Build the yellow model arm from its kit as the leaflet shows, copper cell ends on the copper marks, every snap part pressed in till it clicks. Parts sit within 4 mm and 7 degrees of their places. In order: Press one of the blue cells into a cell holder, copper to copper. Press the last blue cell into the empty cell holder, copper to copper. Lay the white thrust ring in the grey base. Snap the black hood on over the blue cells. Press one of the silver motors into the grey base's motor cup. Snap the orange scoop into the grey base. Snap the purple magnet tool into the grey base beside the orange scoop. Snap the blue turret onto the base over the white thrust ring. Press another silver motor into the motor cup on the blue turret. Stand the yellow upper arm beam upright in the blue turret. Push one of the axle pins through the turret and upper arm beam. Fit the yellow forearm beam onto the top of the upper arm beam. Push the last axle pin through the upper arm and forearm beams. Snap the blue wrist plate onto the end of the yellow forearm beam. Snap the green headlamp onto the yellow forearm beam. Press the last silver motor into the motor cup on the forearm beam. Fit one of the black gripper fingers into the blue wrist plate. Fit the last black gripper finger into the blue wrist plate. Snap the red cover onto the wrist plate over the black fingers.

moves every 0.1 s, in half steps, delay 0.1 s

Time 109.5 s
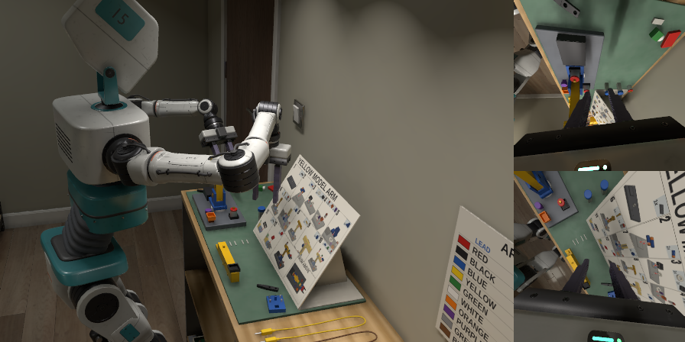C524 R510677602500600500595500470050e492622530 L484694681536571440585501552042e387653738

L579502435494498496500e570510459
L573506430494498496500e567510456
L563512425496498495500e559510456
L552518425496498495500e549514458
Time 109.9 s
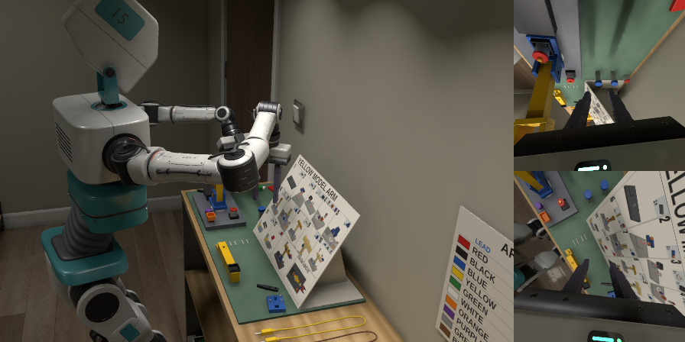C524 R510677602500600500595500470050e492622530 L503694664538567437585501552042e407655726

L533528436496500495500e531520466
L515536451497500497500
L504534475
L501526491
